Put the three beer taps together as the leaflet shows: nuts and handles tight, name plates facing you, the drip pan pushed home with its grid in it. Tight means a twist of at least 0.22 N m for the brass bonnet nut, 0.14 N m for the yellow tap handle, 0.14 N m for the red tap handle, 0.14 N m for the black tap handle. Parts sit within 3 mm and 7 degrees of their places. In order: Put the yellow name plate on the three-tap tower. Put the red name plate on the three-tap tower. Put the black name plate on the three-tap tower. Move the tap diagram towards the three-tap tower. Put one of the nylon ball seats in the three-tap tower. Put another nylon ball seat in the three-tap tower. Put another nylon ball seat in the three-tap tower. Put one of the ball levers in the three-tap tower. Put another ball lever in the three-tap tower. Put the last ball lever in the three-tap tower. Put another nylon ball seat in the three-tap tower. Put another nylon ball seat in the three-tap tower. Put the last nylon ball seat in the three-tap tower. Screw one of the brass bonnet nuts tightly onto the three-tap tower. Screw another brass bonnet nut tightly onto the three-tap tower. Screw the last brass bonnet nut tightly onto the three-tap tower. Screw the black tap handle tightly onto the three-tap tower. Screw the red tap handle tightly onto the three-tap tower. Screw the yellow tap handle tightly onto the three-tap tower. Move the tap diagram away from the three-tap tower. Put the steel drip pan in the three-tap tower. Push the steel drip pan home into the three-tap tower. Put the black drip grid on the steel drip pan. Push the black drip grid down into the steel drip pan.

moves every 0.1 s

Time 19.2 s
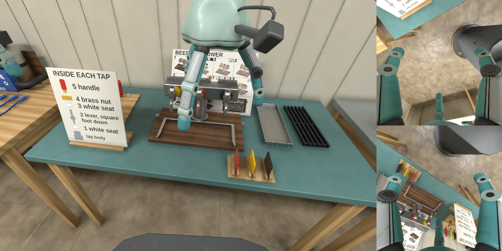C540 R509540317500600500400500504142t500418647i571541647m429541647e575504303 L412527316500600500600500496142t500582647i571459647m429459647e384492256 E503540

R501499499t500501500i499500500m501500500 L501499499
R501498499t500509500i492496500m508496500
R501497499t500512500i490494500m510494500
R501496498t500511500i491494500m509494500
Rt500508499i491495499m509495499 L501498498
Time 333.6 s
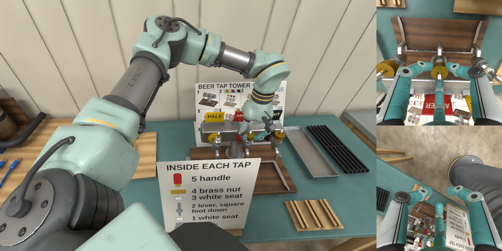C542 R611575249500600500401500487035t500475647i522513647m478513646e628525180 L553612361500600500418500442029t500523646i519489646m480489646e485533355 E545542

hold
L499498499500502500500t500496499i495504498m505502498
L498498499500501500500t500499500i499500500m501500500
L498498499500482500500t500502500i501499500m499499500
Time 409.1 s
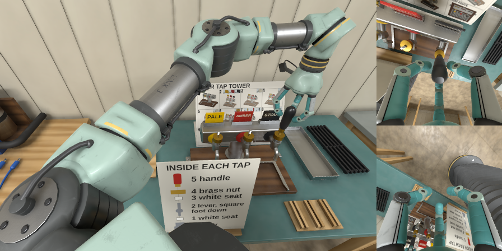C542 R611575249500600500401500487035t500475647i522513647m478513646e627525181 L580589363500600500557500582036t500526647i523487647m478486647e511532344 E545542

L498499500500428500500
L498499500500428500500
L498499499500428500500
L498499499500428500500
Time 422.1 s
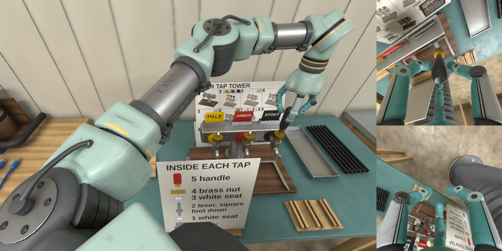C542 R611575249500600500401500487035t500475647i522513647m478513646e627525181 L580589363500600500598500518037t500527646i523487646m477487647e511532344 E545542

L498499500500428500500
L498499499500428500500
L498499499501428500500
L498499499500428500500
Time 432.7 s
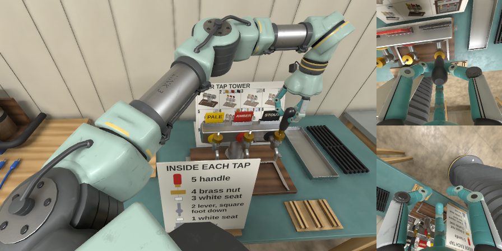C542 R611575249500600500401500487035t500475647i522513647m478513646e627526180 L580590363500600500593500536024t500520646i516490646m481490646e511532344 E545542

L498498497499571500500
L498498497500571499500m521508489
L498498496500571500500i485512490m522506489
L498498497500571500500i487516490m523503489
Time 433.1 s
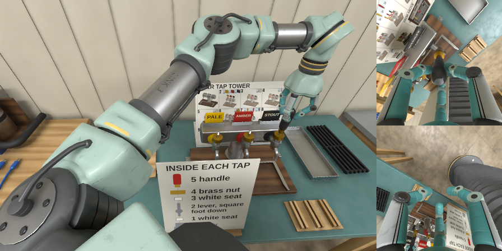C542 R611575249500600500401500487035t500475647i522513647m478513646e627525180 L580590362500600500592500461024t500519646i513483646m480496645e511531344 E545542

L497498498500568500500i488520490m524500490
L498498499500550500500i490524490m523497491
L498498500500530499500i491527490m521495492
Li493530489m520493493
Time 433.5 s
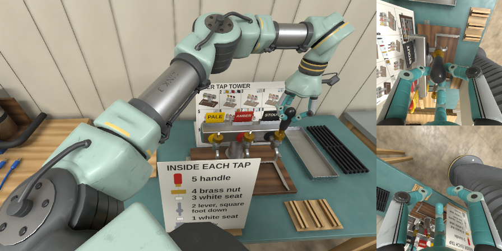C542 R612575249500600500401500487035t500475647i522513647m478513646e628526181 L580591362500600500561500421023t500520646i511481646m484496644e511530344 E545542

L500498501
Lt499485493m519493493
hold
hold
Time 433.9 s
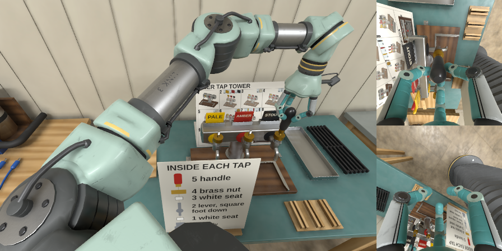C542 R612575249500600500401500487035t500475647i522513647m478513646e628526181 L580590362500600500559500419023t500520646i511481646m484494644e511530344 E545542

Lt500492497i493513495m509499497
Lt500499500i500499500m499503500
Lt500500499i502498500m496505500
Lt500502499i504498500m496504499
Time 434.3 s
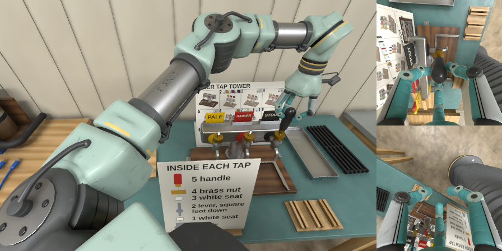C542 R612575249500600500401500487035t500475647i522513647m478513646e628526181 L580590362500600500559500419028t500522647i512480645m483488646e511530344 E545542

Lt500503499i505498500m497502499
Lt500505500i508500501m495501500
Li508503501m494499500
Li507505501m494498501
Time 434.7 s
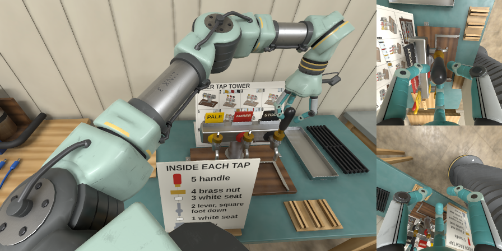C542 R611575249500600500401500487035t500475647i522513647m478513646e627526181 L580590362500600500559500419037t500527646i520481646m477489645e511530344 E545542

Li505505500m497497501
Lt500501500i503503500
L498492500i502502500
L498480500
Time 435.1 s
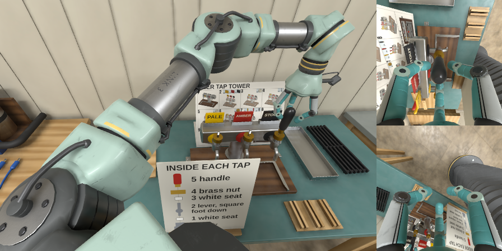C542 R611575249500600500401500487035t500475647i522513647m478513646e627526181 L580589362500600500559500419040t500528646i523486646m475487646e511530344 E545542

L496468500500499500500t500503500i504499500m498498500
L491460501500498500500
L479463504500494500500
L464470509500489500500
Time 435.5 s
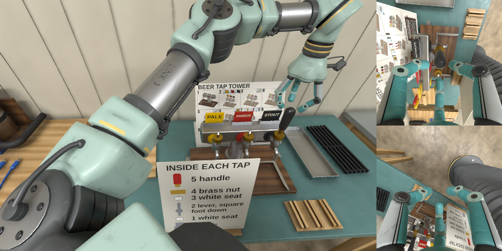C542 R611575249500600500401500487035t500475647i522513647m478513646e627526181 L577578363500600500561500421045t500531646i527484646m474485646e510524342 E545542

L448482515500484500500e454491521
L436492519499480500500
L430501521499478500500
L428507521499477500500
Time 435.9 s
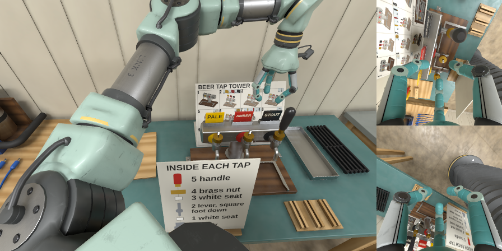C542 R611575249500600500401500487035t500475647i522513647m478513646e628525181 L558576369500600500577500436046t500531646i527484646m473485646e492521349 E545542

L428511520500477500500
L429514520500477501500
L430516520500476501500
L430517520500476501500
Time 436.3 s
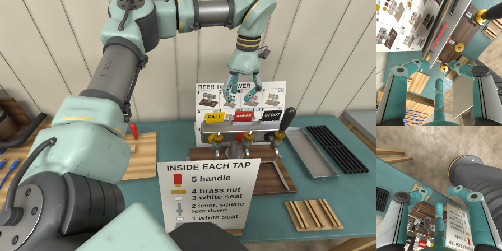C542 R612575249500600500401500487035t500475647i522513647m478513646e628526181 L536581376500600500590500457046t500531646i527484646m473485646e471524355 E545542

L431518520500477500500
L431519520500477500500
L431521519500477500500
L431522519500477500500
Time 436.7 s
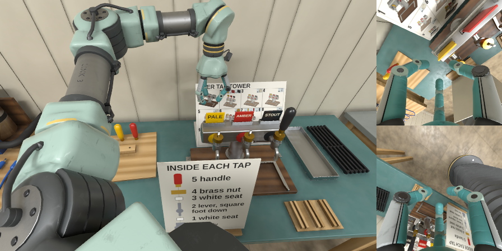C542 R612575249500600500401500487035t500475647i522513647m478513646e628526181 L517586381500600500598500478046t500531646i527484646m473485646e451529356 E545542

L432523519500477501500
L432523519500477501500
L433524519500477501500
L433524519500477500500
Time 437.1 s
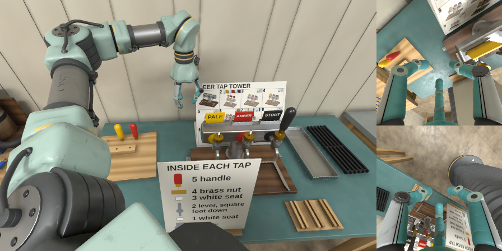C542 R612575249500600500401500487035t500475647i522513647m478513646e628526181 L494595388500600500600500507046t500531646i527484646m473485646e434537353 E545542

L433525519500477500500
L433526519500477500500
L434527518500476500500
L434528518500476501500
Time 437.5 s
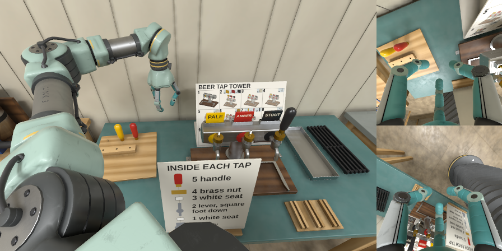C542 R612575249500600500401500487035t500475647i522513647m478513646e628526181 L475602394501600500596499529046t500531646i527484646m473485646e421544348 E545542

L435529518500477501500
L435530518500477501500
L436531518500477500500
L437533517501477500500
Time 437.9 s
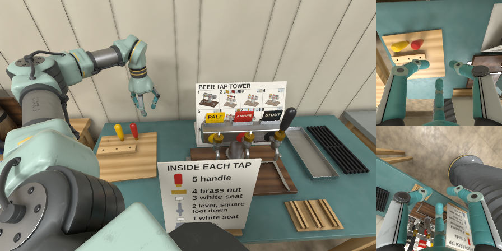C542 R612575249500600500401500487035t500475647i522513647m478513646e628526181 L455612400500600499585500552046t500531646i527484646m473485646e412550344 E545542

L440535516501479500500
L445538515501482501500
L456539511500487501500
L471537507
